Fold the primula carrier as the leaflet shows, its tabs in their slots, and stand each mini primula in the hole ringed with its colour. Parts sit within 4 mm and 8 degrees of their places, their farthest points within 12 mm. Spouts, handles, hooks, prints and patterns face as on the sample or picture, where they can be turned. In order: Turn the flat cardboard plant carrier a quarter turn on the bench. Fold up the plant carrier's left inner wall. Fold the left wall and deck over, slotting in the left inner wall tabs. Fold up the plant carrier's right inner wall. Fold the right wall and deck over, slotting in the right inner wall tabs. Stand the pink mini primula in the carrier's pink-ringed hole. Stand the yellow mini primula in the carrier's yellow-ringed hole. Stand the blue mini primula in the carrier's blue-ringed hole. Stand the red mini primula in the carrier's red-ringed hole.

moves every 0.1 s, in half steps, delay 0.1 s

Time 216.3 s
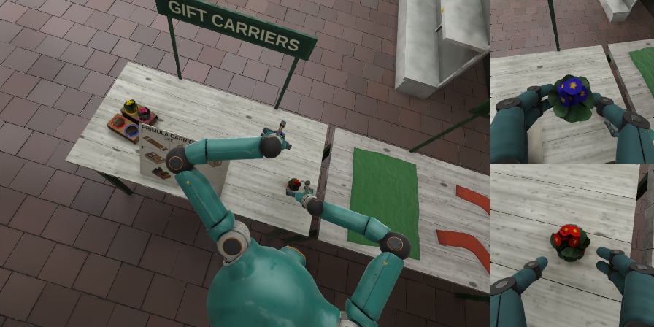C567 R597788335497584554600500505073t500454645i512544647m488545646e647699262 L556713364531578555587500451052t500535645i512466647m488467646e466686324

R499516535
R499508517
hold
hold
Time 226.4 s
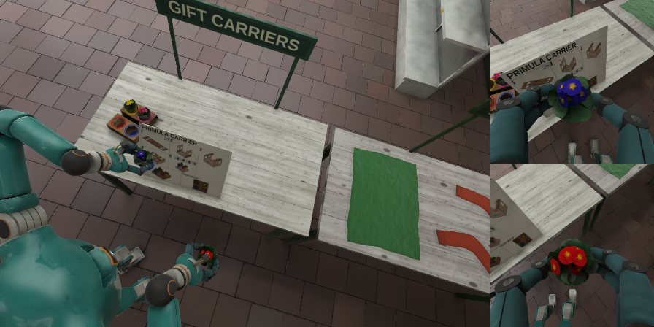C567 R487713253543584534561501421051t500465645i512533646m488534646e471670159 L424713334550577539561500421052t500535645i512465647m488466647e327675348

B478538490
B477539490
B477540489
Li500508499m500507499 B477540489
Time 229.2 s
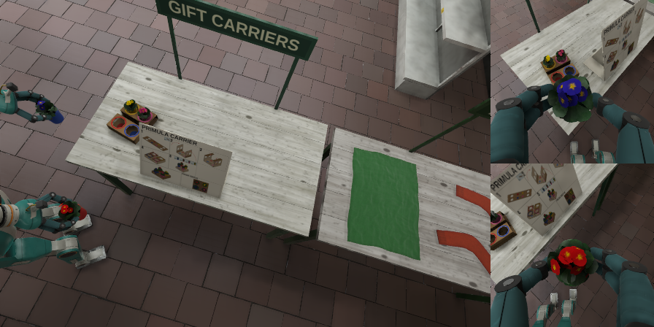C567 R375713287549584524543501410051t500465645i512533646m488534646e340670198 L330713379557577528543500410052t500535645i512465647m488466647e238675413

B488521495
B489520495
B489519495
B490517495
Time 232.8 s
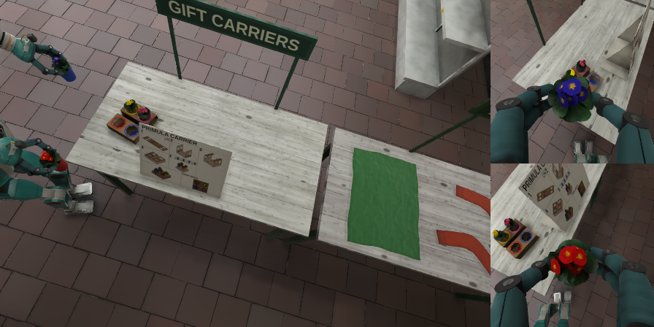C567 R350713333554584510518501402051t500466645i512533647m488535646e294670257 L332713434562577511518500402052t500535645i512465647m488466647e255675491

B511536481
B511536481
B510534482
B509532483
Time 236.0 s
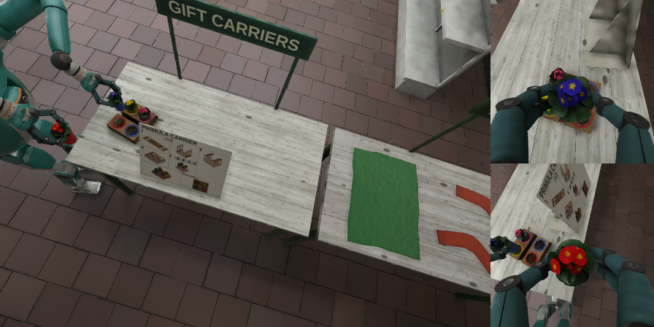C567 R352713358554584501502500400051t500466645i512533647m488535646e284670291 L370756423561578483473500404052t500535645i512465647m488466647e316687502

L534574441500514500500e539550445
L534562447499514497500
L520556467500508500500
L509538485
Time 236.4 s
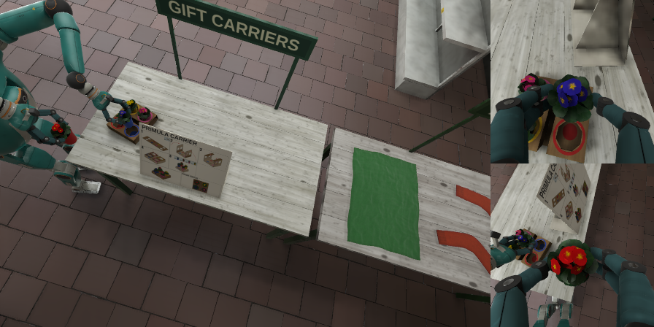C567 R352713358554584501502500400051t500466645i512533647m488535646e285670291 L378773408558578477462500407052t500535645i512465647m488466647e325699488

L502520496
hold
hold
L497516496500502500500
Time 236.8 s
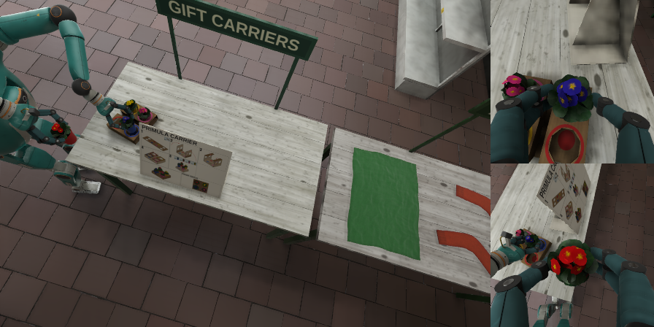C567 R352713358555584501502501400051t500466645i512533647m488535646e284670291 L379777407558578476462500407052t500535645i512465647m488466647e326701488

L496532494
L497546496
L499552497
L500544500
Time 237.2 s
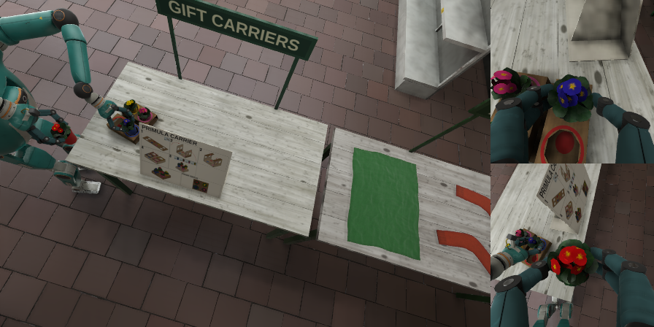C567 R352713358554584501502501400051t500466645i512533647m488535646e284670291 L378784406558578476462500408052t500535645i512465647m488466647e327708486

L499528502
hold
hold
L500504500
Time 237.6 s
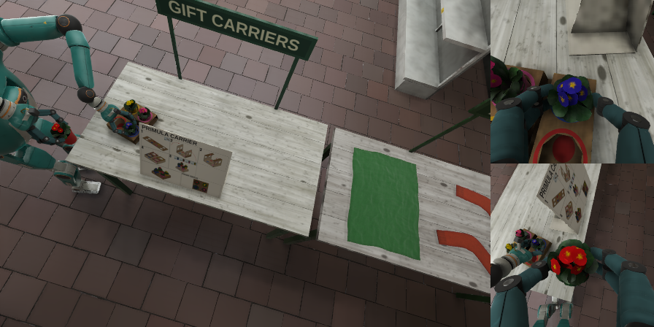C567 R351713358555584501502501400051t500466645i512533647m488535646e284670291 L378789406558578476461500408052t500535645i512465647m488466647e327711486

hold
Lt500493499i500506499m500505499
Lt500498500i500502500m500502500
Lt500501500i500499500m500499500
Lt500502500i500498500m500498500
Lt500503500i500497500m500497500
Lt500504500i500495500m500496500
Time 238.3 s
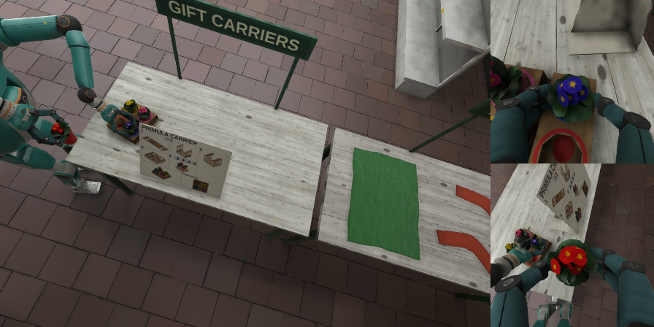C567 R352713358554584501502501400051t500466645i512533647m488535646e285670291 L378790406558578476461500408055t500537645i512464647m488465647e327711486

Lt500508500i500492500m500491500
hold
L500500500
hold
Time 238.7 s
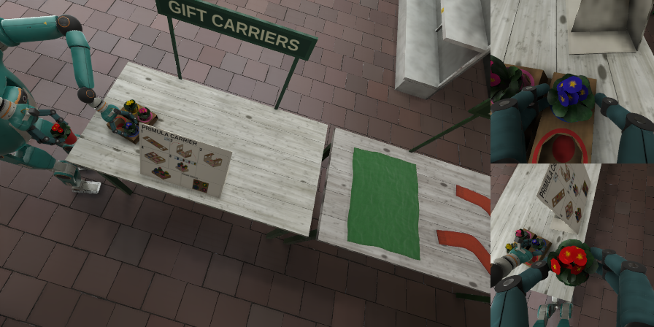C567 R352713358554584501502501400051t500466645i512533647m488535646e284670291 L378790406558578476462500408070t500544645i512457647m488457647e327711486

L500498500
L500484500e498484499
R499502502 L497468501e496470503
R501512512500502500500 L489446504
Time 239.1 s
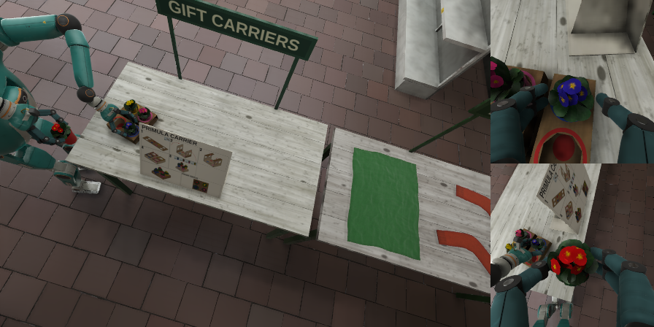C567 R352713358555584502502501400051t500466645i512533647m488535646e284670291 L378786406558578476461500408072t500545645i512456647m488456647e327708486

R505526527500504500500 L481430511
R507542545500506500500 L475422530500496500500
R509560562500508500500 L470432550501494503500
R512568572500508500500 L472446569500492504500e463454560
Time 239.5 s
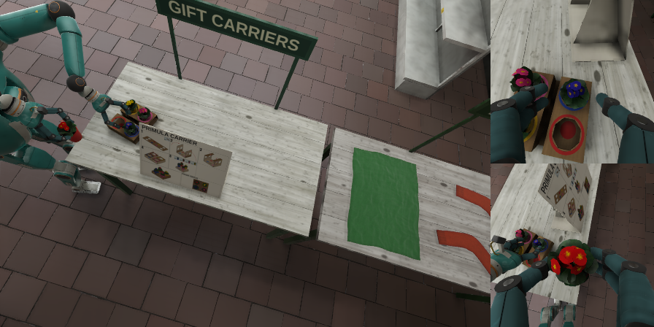C567 R353722367555584499497501400051t500466645i512533647m488535646e293668298 L373770413558578478464500407072t500545645i512456647m488456647e322697494

R513572575500508500500 L476460584500492504500e456464570
R513574575500510500500e565494586 L478468589500490504500e452472573
R512574577500510500500e565502592 L477470591500490504500e447474570
R511570576500510500500t500508499i500494498m500491498e559510594 L476466588501490503500
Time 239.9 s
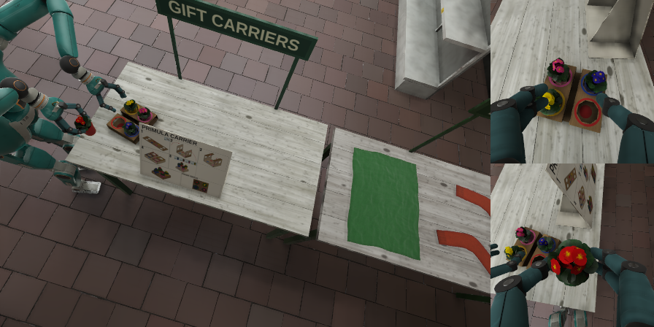C567 R356737382554584495491500400051t500466645i512533647m488535646e304667312 L369763430558580481470499405072t500545645i512456647m488456647e315692506

R512574574500508500500e557522595 L475468590502490505500
R512574574500508500500e551530597 L477468591502490505500
R512574574500510500500 L478468589502490505500
R513574575500510500500 L475470590502488505500
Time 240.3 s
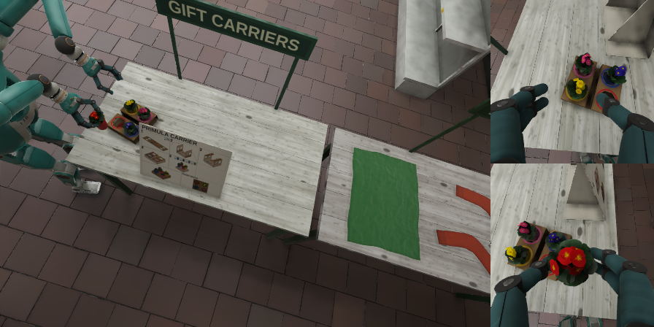C567 R359756401553584490483500401051t500465645i512532646m488534646e320673339 L363755452556582487478500402072t500545645i512456647m488456647e297686524

R513572575501508498500 L476468588501488503500
R511568570501508498500 L479470583501490503500
R509566560500508500500 L481474577502492505500
R506554538 L486480558500494504500
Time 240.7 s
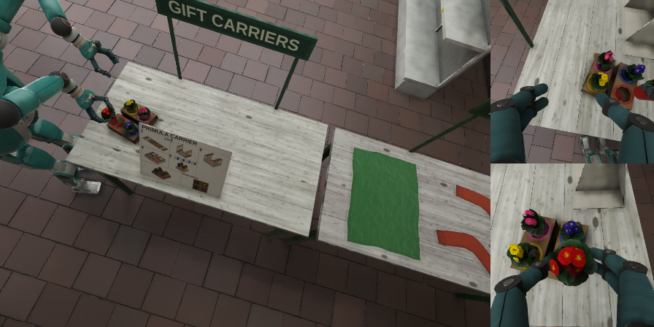C567 R361771416553584487476500403051t500465645i512532646m488534646e326685358 L358749471555583492485500401072t500545645i512456647m488456647e281687535

R503540517e505524527 L491486538501496503500
R501520503 L496492518
R500506500 L498498504500498500500
hold
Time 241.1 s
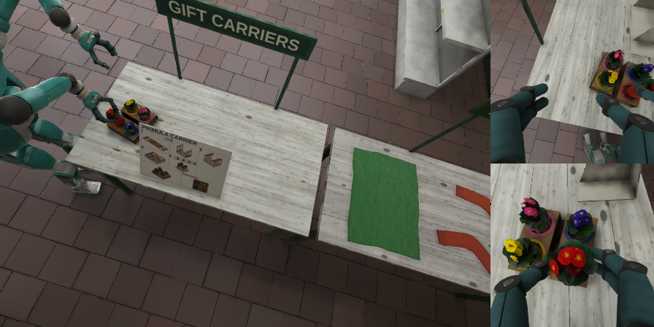C567 R362777418553584487476500403051t500465645i512532646m488534646e326689362 L357747476554584493487500401072t500545645i512456647m488456647e276688537

hold
R499514502
R498530504
R498548504
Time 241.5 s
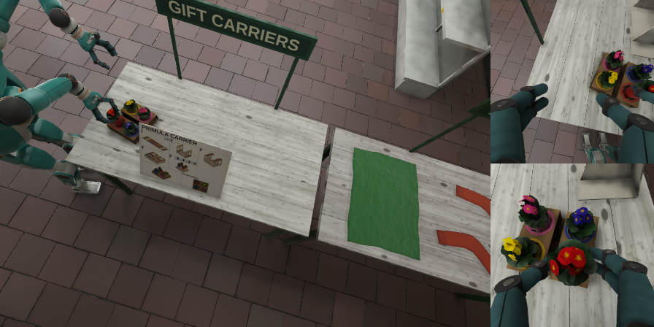C567 R361780419553584487476500403051t500465645i512532646m488534646e327691363 L357747476554584493488500401072t500545645i512456647m488456647e276688537

R499552502
R500542500
R500526500
R498514499
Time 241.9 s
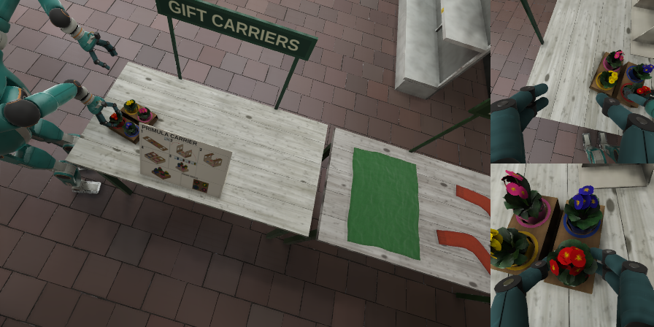C567 R361789419553584487476500403051t500465645i512532646m488534646e328697365 L357747476554584493488500401072t500545645i512456647m488456647e276688537

hold
hold
Rt500505500i500498500m500496500
Rt500501500i500500501m500500501
Rt500499500i500502500m500502500
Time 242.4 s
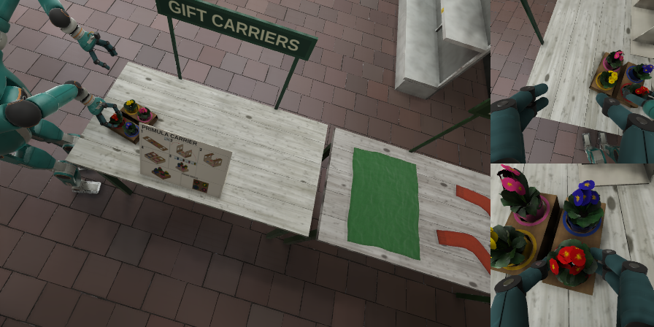C567 R361790419553584487476500403052t500464646i512533647m488535646e328697365 L357747476554584493488500401072t500545645i512456647m488456647e276688537

Rt500497500i500502500m500502500
Rt500496500i500504500m500503500
Rt500492500i500509500m500507500
Rt500491500i500511500m500509500
Rm500508500
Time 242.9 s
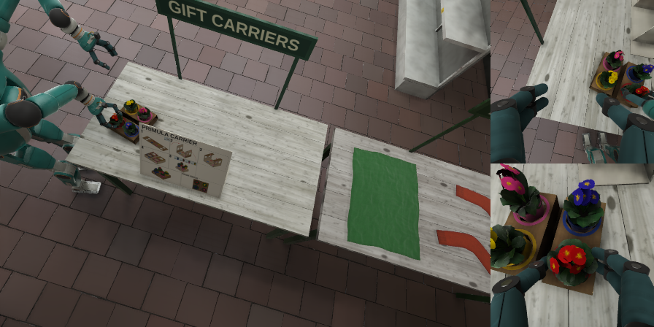C567 R361790419553584487476500403061t500460646i512537647m488538647e329698365 L357747476554584493488500401072t500545645i512456647m488456647e276688537

hold
hold
R500492500
R500478500i500501500
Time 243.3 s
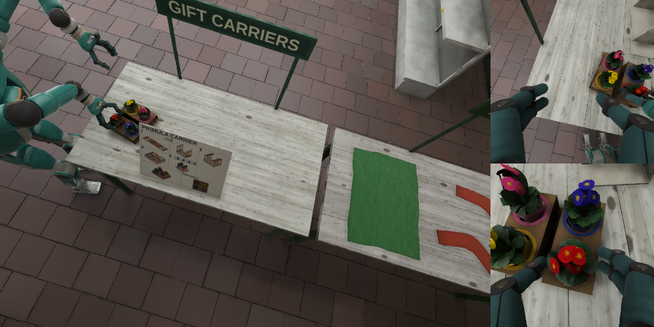C567 R361790419553584487476500403075t500453646i512545647m488546647e328697365 L357747476554584493488500401072t500545645i512456647m488456647e276688537

R495456502
R484436506e487452494
R470424508e482442496
R455420510
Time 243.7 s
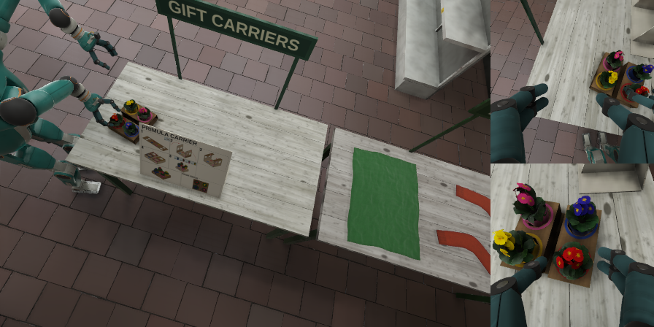C567 R359779420553584487476500403076t500453646i512546647m488546647e326688363 L357747476554584493488500401072t500545645i512456647m488456647e276688537

R445428514
R438442515
R442458515
R459472512
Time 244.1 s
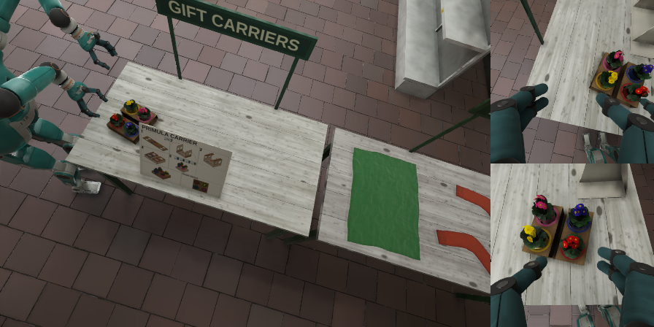C567 R346764423553584487476500403076t500453646i512546647m488546647e321678364 L357747476554584493488500401072t500545645i512456647m488456647e276688537

R477486507
R490494502
hold
hold
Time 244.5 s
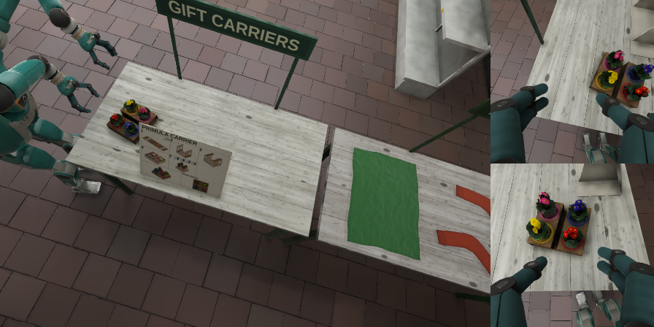C567 R342761424553584487476500403076t500453646i512546647m488546647e320677365 L357747476554584493488500401072t500545645i512456647m488456647e276688537

R502500501
hold
hold
hold
